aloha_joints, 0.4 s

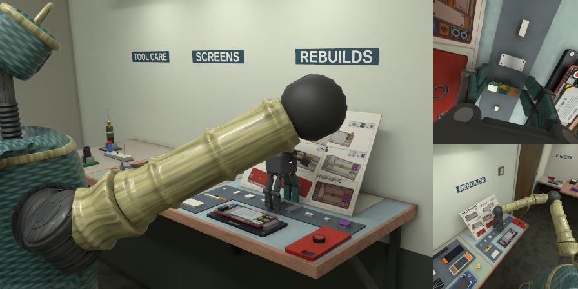R joints 127 41 55 107 -66 -75 -40, 713 -185 27, 0 0 -100, -100 -7 0, 72. Torso joints 443. Camera -222 -1063 494, 61 76 -23, 77 -63 -4
[2.213, 0.723, 0.961, 1.868, -1.156, -1.308, -0.700, 0.64, 0.443]

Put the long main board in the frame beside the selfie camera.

[2.212, 0.723, 0.961, 1.869, -1.156, -1.307, -0.698, 0.52, 0.443]
